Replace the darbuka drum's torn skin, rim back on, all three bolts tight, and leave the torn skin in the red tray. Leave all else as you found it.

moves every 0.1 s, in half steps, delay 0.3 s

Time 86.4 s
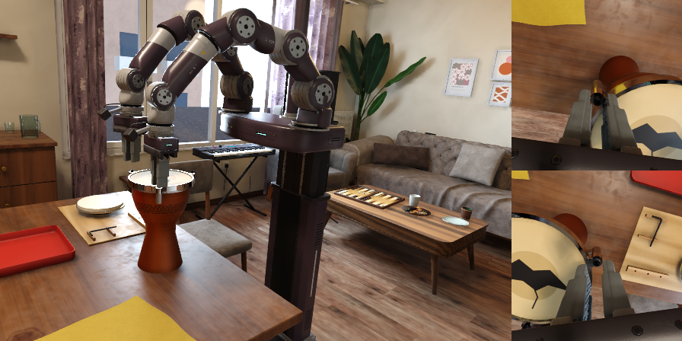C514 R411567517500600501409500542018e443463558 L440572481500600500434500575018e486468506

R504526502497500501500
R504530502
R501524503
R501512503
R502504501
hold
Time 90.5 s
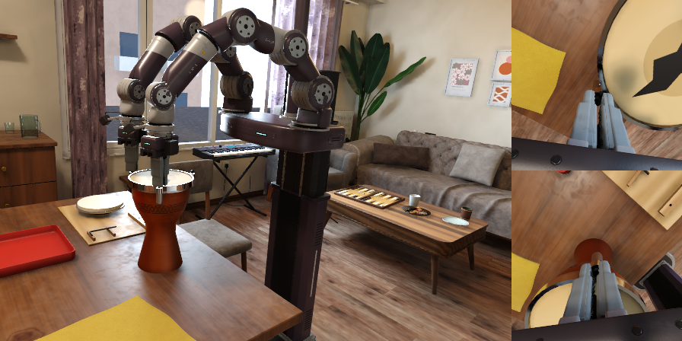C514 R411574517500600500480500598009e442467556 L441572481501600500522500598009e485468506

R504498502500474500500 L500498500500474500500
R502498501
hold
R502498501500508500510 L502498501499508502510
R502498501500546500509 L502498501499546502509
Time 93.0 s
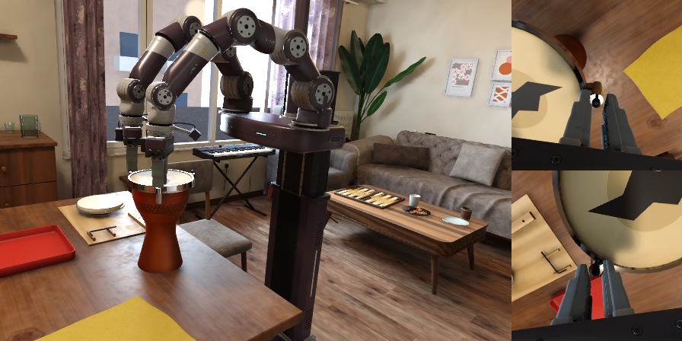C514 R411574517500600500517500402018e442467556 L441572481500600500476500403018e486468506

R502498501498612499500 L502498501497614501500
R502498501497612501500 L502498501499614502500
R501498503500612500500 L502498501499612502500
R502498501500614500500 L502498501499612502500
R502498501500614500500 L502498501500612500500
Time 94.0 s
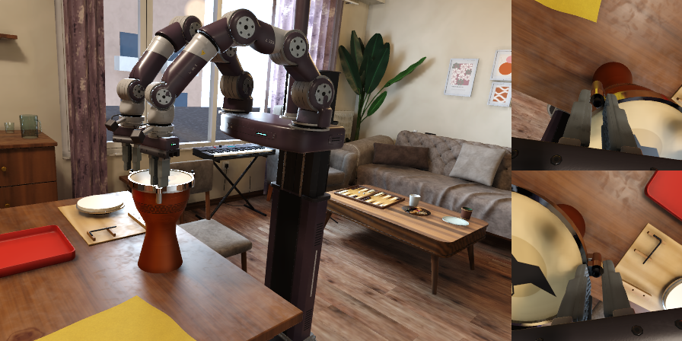C514 R411574517500600500405500532018e442467557 L440572481500600500426500567018e485468506

R501498503502484501500 L502498501500484500500
R501498503500448500500 L503498499500448500500
R501498503500410500500 L503498499500410500500
R501498503499388502500 L503498499500388500500
R501498503501384503500 L503498499501384498500
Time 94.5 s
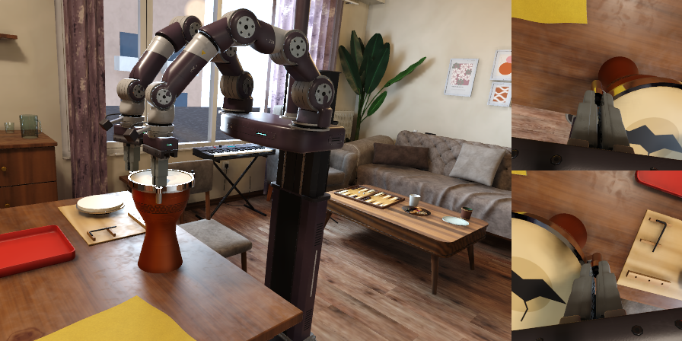C514 R411574517500600500404500527008e442467556 L440572481500600500423500564008e486468506

R501498503501384503500 L503498499501384498500
R499498502501386503500 L503498499499386497500
R499498502502386501500 L504498500499386497500
R499498502502386501500 L504498500501386498500
R499498502499386502500 L504498500501386498500
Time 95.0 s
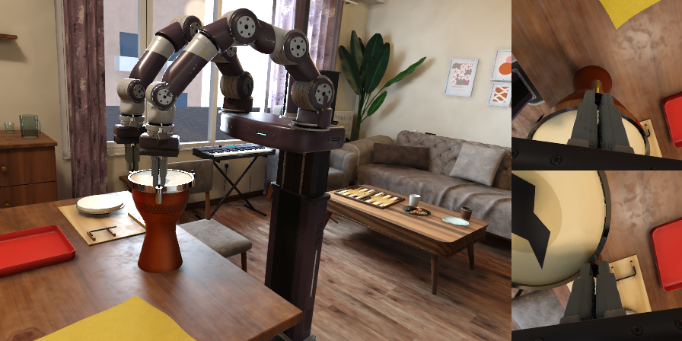C514 R411574517500600500427500432008e442467556 L440572481500600500406500467008e486468506

R499498502499384502500 L504498500501386498500
R499498502501386503500 L504498500501386498500
R499498502501386503500 L504498500501386498500
R499498502501386503500 L504498500501386498500
R499498502499384502500 L504498500501384498500
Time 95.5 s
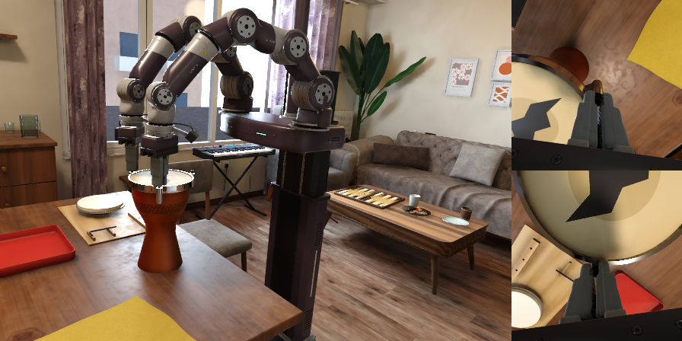C514 R411574517501600500522500402008e442467556 L440572481499600500480500402008e486468506

R499498502499384502500 L504498502501384498500
R502498501501386503500 L504498502501386498500
R502498501501388503500 L504498502503386499500
R502498501501388503500 L504498502503388499500
R502498501500386500500 L504498502501386498500
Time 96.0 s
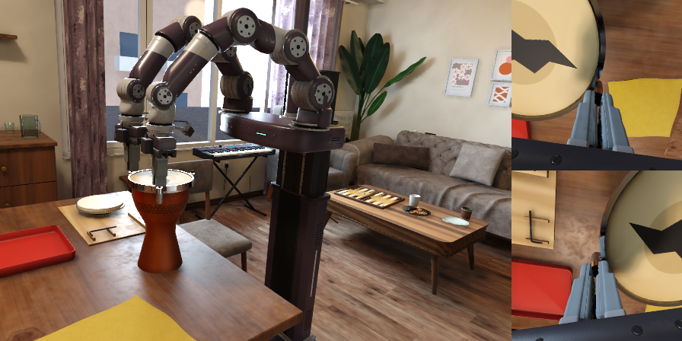C514 R411574517500600500595500470008e442467557 L440572481500600499575500434008e486467506

R502498501500388500500 L502498501501388498500
R504498502499388502500 L501498503500388500500
R504498502499388502500 L501498503500388500500
R504498502501386503500 L501498503500386500500
R504498500502388501500 L502498501500388500500
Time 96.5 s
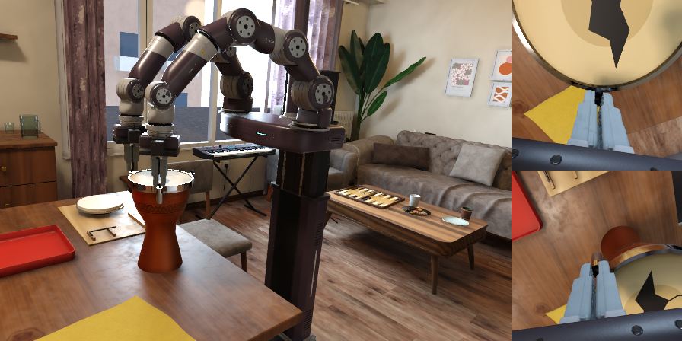C514 R411574517500600500575500566008e442467557 L441572481501600500595499530008e486468506

R504498500500388500500 L502498501500388500500
R504498500500388500500 L502498501500386500500
R504498502500386500500 L502498501500386500500
R504498502500394500500 L502498501500396500500
R504498502500434500500 L500498500500434500500
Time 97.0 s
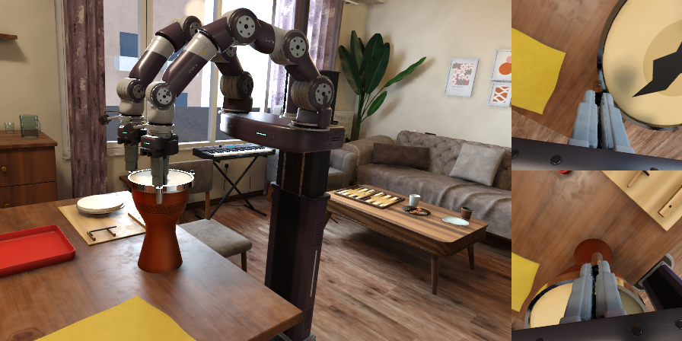C514 R411574517500600500481500598008e442467556 L441572481500600500522500598008e486468506

R504498502500476500500 L500498500500476500500
L502498501500496500500
hold
hold
R504498502500546500510 L502498501500548500510
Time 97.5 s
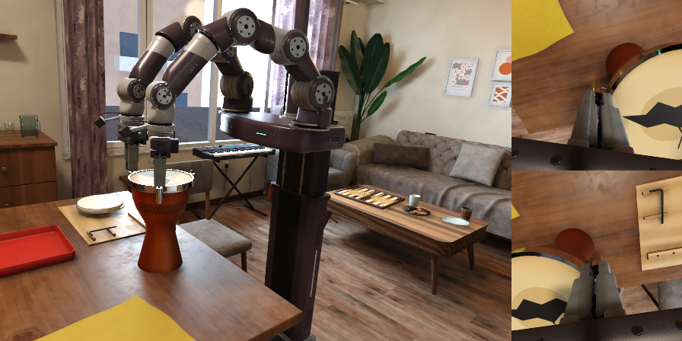C514 R411574517500600500435500576008e442467557 L440572481500600500472500596008e486468506

R504498502500594500500 L502498501499594502500
R502498501498614499500 L502498501499612502500
R501498503498614499500 L502498501500612500500
R501498503500612500500 L502500501500614500500
R502498501501612498500 L502500501499614502500
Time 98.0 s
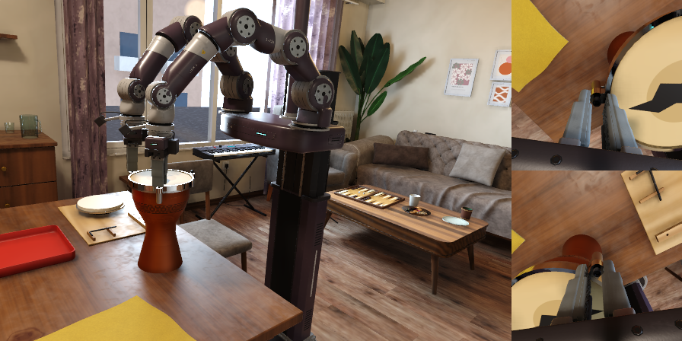C514 R411574517500600500484500599018e442467557 L440572481500600500525500597018e486467506

R502498501501612498500 L502498501499612502500
R502498501500614500500 L502498501500614500500
R504498502500614500500 L504498502500614500500
R504498502498614499500 L502498501500614500500
R501498503498614499500 L502498501499612502500
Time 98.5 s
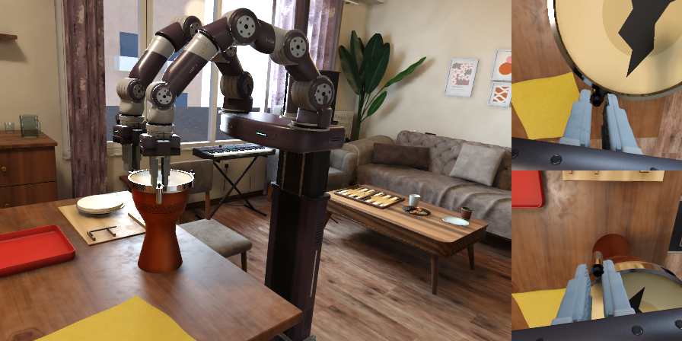C514 R411574517500600500577500564018e442467556 L440572481500600500596500527018e486468506

R501498503500614500500 L501498503499614502500
R502498501501614498500 L502498501500614500500
R502498501499614497500 L502498501500614500500
R502498501498614499500 L502498501500614500500
R504498502500612500500 L504498502499612502500
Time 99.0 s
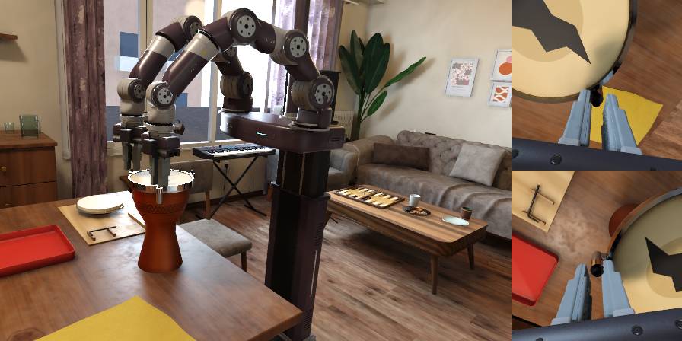C514 R411574517500600501594500466018e442467556 L440572481500600500572500430018e486468506

R504498502500612500500 L504498502499612502500
R502498501500614500500 L502498501499614502500
R502498501498614499500 L502498501499614502500
R502498501498614499500 L502498501499614502500
R501498503498614499500 L502498501497614501500
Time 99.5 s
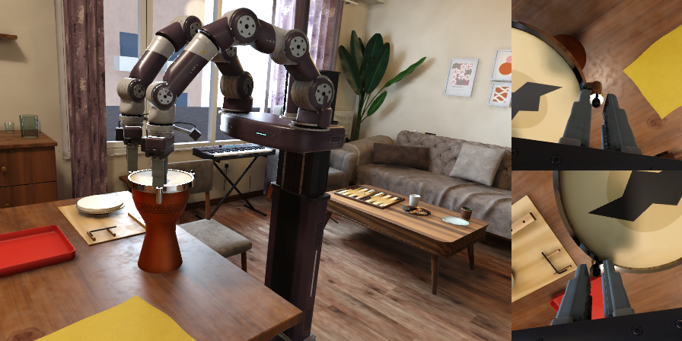C514 R411574517500600501517501402018e442467556 L440572481500600500476500403018e486468506

R502498501500612500500 L501498503497614501500
R502498501500614500500 L501498503500614500500
R502498501498614499500 L502498501500612500500
R502498501498614499500 L502498501499612502500
R502498501500614500500 L504500502499614502500
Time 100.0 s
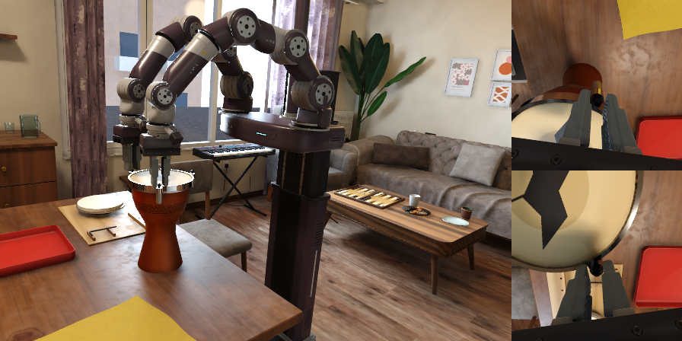C514 R411574517500600500424500435018e442467557 L440572481500600500404500472018e486468506

R502498501500612500500 L502498501499614502500
R502498501498604499500 L502498501499606502500
R501498503498568499500 L502498501500568500500
R501498503500526500482 L502498501500524500482
R502498501500500500500 L502498501500498500500
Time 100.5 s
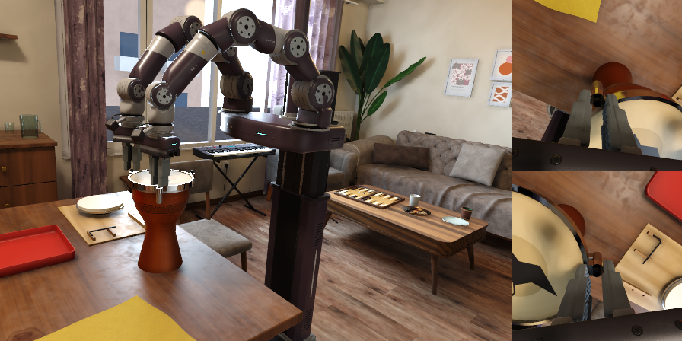C514 R411574517500600500405500531018e442467557 L440572481500600500426500567018e486468506

R502498501500484500500 L504498502500484500500
R502498501500446500500 L504498502500448500500
R502498501501408503500 L504498502500410500500
R502498501499392502500 L504498502500392500500
R502498501500388500500 L504498502501388498500
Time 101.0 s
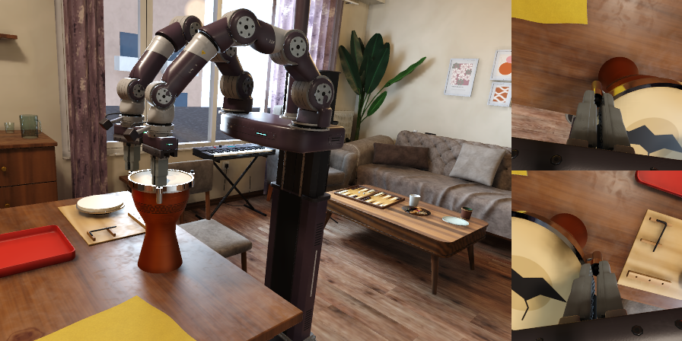C514 R411574517501600500403501526009e442467557 L440572481500600500422500563009e486468506

R503498504500388500500 L502498501501388498500
R503498504501386503500 L502498501501386498500
R504498502501388503500 L502498501500386500500
R504498502502388501500 L502498501500388500500
R504498502501386498500 L502498501501388498500
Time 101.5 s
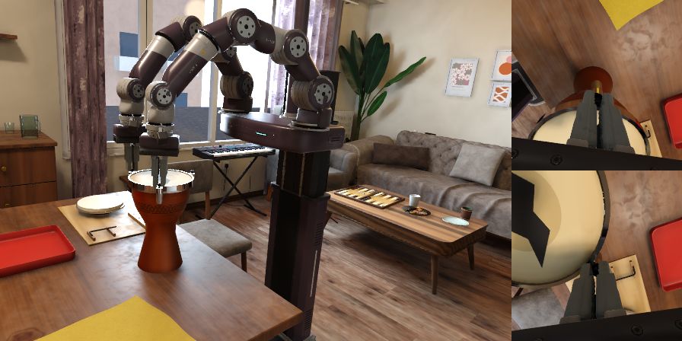C514 R411574517500600500428500431008e442467557 L440572481500600500406500466009e486468506

R504498502501388498500 L502498501501388498500
R503498504502388501500 L502498501500386500500
R503498504501388503500 L502498501500388500500
R503498504500388500500 L502498501500388500500
R503498504502386501500 L502498501501388498500
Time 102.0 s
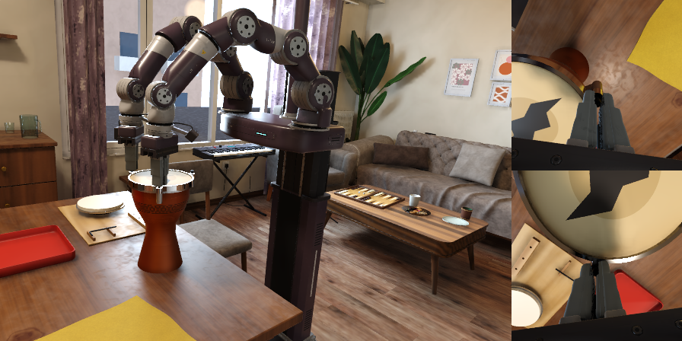C514 R411573517500600500522500403008e442467557 L440572481500600500481500402009e486467506

R502498501502388501500 L502498501503388499500
R502498501502388501500 L502498501500388500500
R502498501500386500500 L502498501500386500500
R502498501499388502500 L502498501500388500500
R502498501499388502500 L502498501500386500500
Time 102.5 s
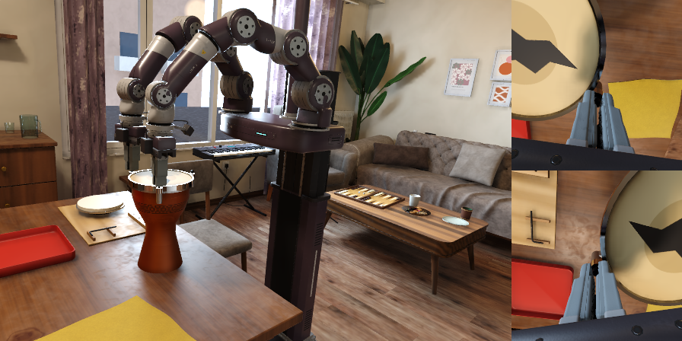C514 R411573517500600501595500470008e442467557 L440572481500600500575500434009e486468506

R501498503501388503500 L502498501501388498500
R501498503501386503500 L502498501501388498500
R502498501499386502500 L503500499500388500500
R502498501500388500500 L503500499500388500500
R502498501502388501500 L504498502500386500500
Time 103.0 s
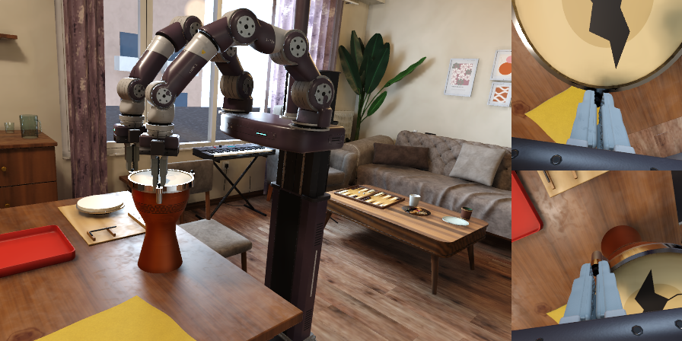C514 R411573517500600500574500567008e442467557 L440572481501600500595499531009e486468506

R502498501501388503500 L504498502501388498500
R502498501499388502500 L503498499501388498500
R502498501499386502500 L503498499499386497500
R502498501500396500500 L504498502498396499500
R502498501500434500500 L504498502498434499500
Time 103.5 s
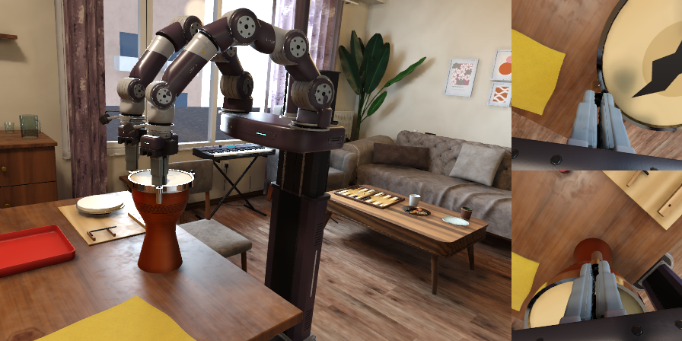C514 R411573517500600500480500598008e442467557 L440572481500600501522499598009e486468506

L502498501500476500500
hold
hold
R502498501500500500510 L502498501500500500510
L504498502500500500508
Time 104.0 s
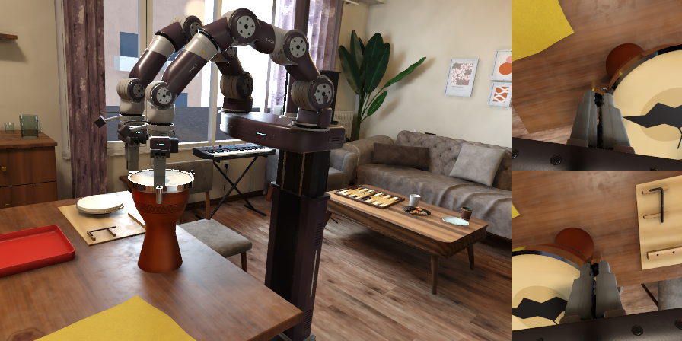C514 R411573517500600500436500576008e442467557 L440572481500600500472500596009e486468506

hold
L502498501
R501498503499508502500 L502496501500506500500
R501498503500546500500 L502490501500542500500
R504498502500588500500 L502482501499582502500
